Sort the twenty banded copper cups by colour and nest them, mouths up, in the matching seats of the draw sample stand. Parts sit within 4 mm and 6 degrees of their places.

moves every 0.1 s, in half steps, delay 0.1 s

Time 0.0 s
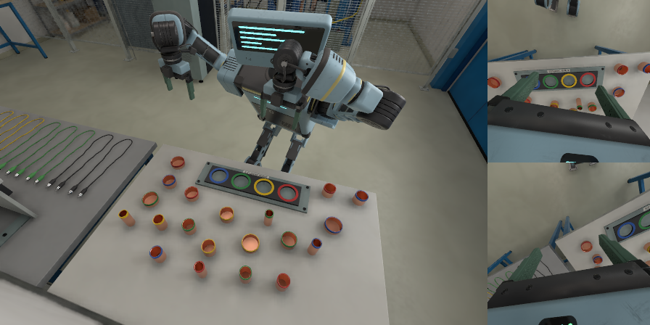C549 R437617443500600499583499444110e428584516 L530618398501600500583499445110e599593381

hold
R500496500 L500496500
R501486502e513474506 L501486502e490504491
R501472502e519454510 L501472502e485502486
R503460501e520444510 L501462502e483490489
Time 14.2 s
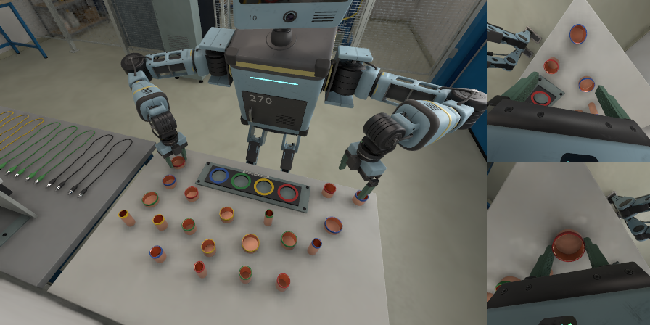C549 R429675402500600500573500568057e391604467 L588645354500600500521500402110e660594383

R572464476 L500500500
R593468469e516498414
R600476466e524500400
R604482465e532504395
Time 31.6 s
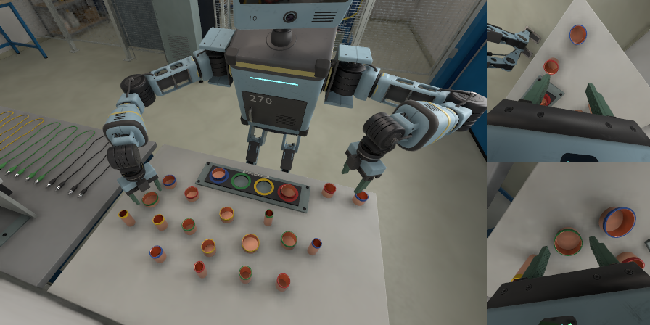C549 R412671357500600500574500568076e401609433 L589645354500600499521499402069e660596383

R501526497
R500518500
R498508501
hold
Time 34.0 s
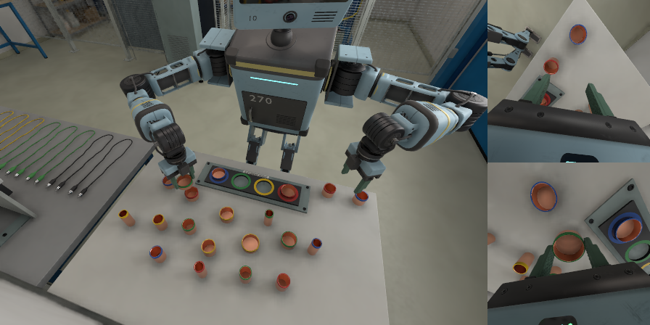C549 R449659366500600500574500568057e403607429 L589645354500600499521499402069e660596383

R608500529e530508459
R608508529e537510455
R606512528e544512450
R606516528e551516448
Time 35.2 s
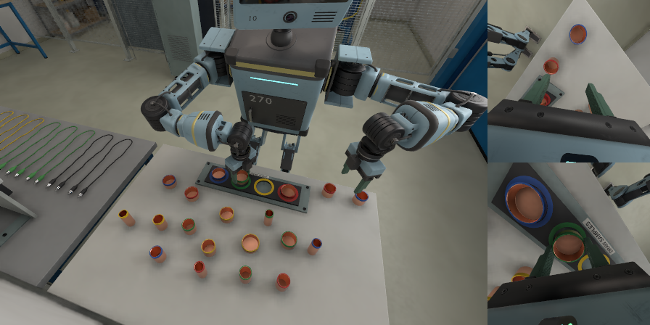C549 R497670378500600500574499568057e425615407 L589645354500600499521499402069e660596383

R500500500
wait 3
R498502501
R497506499
R497508497
R497510499
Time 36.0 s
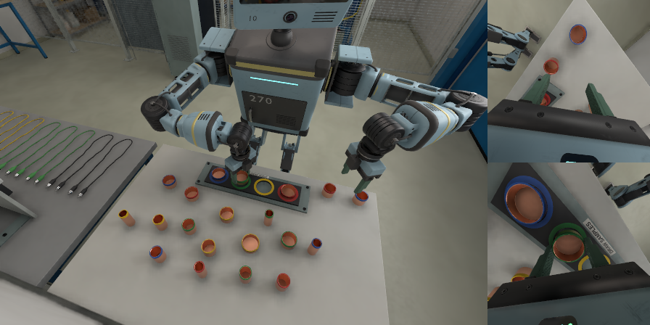C549 R497671378500600500574499568057e425616407 L589645354500600499521499402069e660596383

R498510501
R500510500
R500510500
R500510500
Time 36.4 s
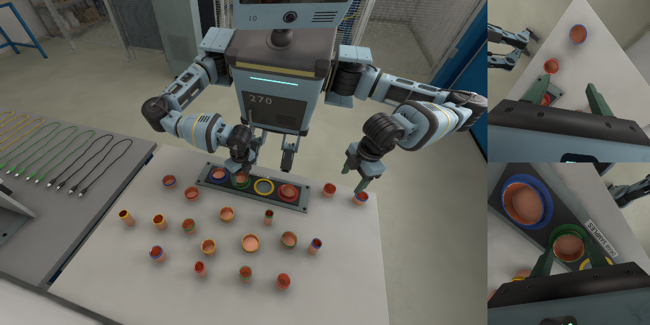C549 R497673378500600500574499568057e425617407 L589645354500600499521499402069e660596383

R500506500
hold
hold
R500500500500500500515
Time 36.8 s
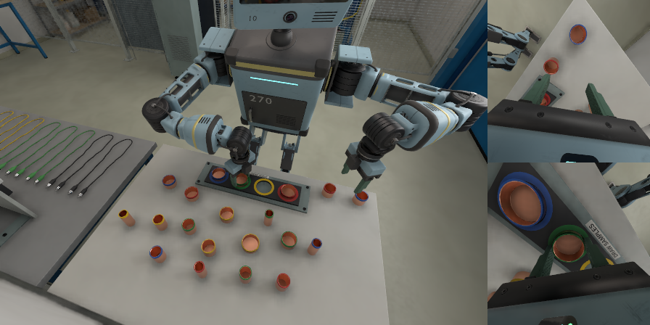C549 R497674378500600500574499568057e425618407 L589645354500600499521499402069e660596383

hold
hold
hold
R500494500
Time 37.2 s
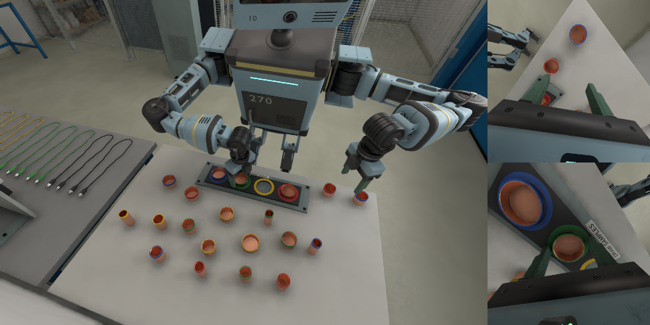C549 R497674378500600500574500568072e425618407 L589645354500600499521499402069e660596383

R500482500
R489466500
R474450499
R448450497500500500496
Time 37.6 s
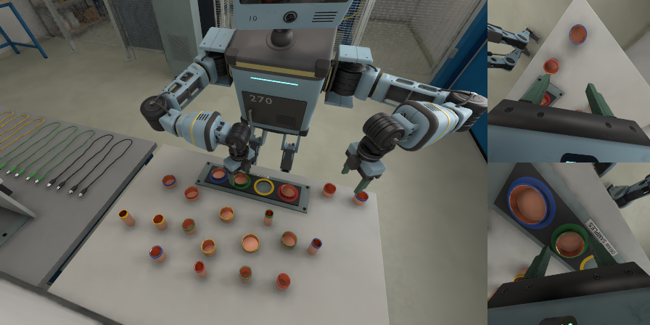C549 R495669378500600500574500568072e424616407 L589645354500600499521499402069e660596383

R420468497
R402484495e435476557
R397494497
R395498497
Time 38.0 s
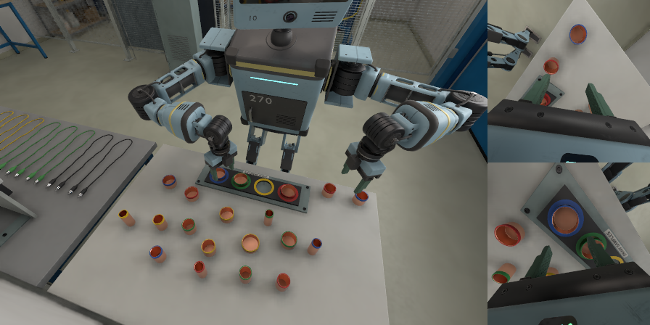C549 R478663377501600500574499568068e413610416 L589645354500600499521499402069e660596383

R395502497
R394504495
R394506495
R394508495
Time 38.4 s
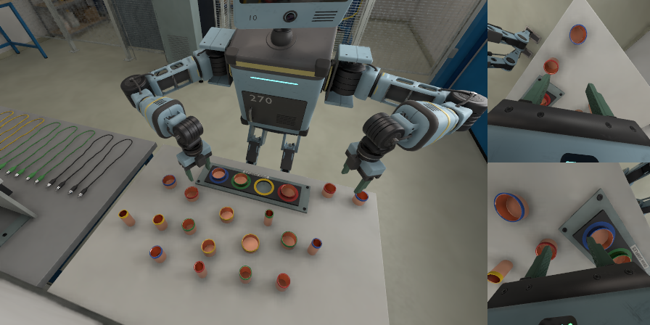C549 R458663377501600500574499568068e402608431 L589645354500600499521499402069e660596383

R397508497e474490552
R403510496e478488546
R416510496
R438510499
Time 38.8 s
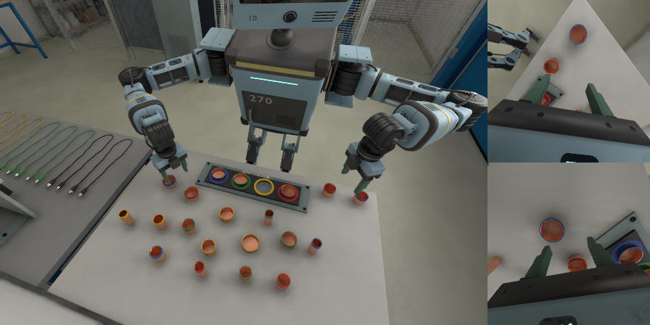C549 R433665376501600500574499568068e396607443 L589645354500600499521499402069e660596383

R463512498
R483510500
R496506499
hold
